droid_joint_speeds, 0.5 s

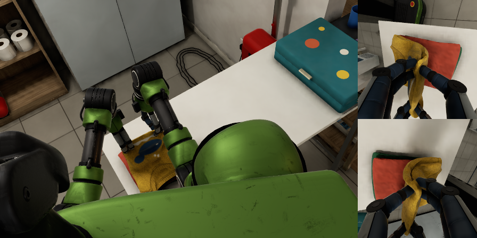R joints -3 28 81 14 -94 163, 595 -168 153, -40 -4 -91, -82 -43 38, 1, tips 0 -13 143, 12 5 147, -12 5 147. L joints -27 32 73 -9 -90 -142, 574 -55 153, -37 -12 -92, 91 17 -39, 1, tips 0 10 143, 12 -9 146, -12 -8 147. Torso joints 687. Base. Camera -95 -111 1136, 58 -12 -81, -35 -93 -12

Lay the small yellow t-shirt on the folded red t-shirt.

[-0.01, 0.09, -0.26, 0.00, 0.11, -0.02, 1.00, 0.000, 0.000, 0.000, 0.000, 0.000, 0.000, 0.000, 0.000, 0.000, 0.04, 0.06, -0.21, 0.04, 0.13, -0.02, 1.00, 0.000, 0.000, 0.000, 0.000, 0.000, 0.000, 0.000, 0.000, 0.000, 0.000, 0.000, 0.000, 0.000]
